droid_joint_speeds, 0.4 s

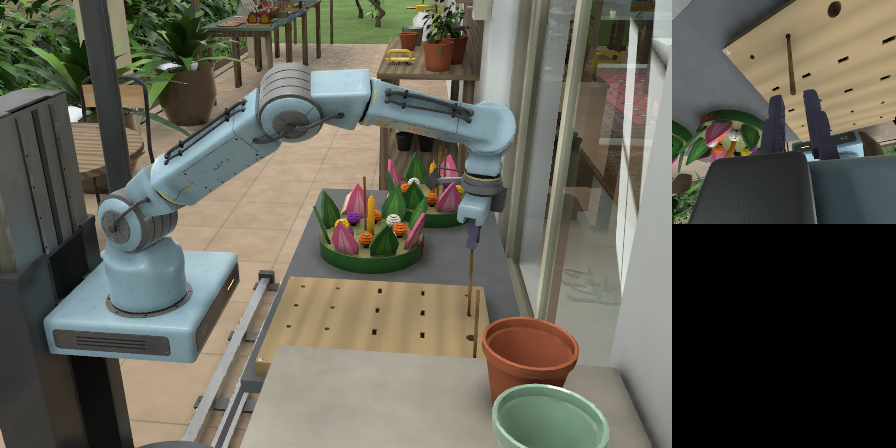R joints 19 50 39 65 -55 91 5, 684 -4 156, -4 1 -100, -26 -97 0, 18. Torso joints 485. Base. Camera 576 -1049 629, -12 91 -40, 99 13 -1

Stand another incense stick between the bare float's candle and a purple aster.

[0.02, 0.07, -0.02, 0.12, 0.03, -0.22, 0.11, 0.75, 0.000, 0.000, 0.000, 0.000]
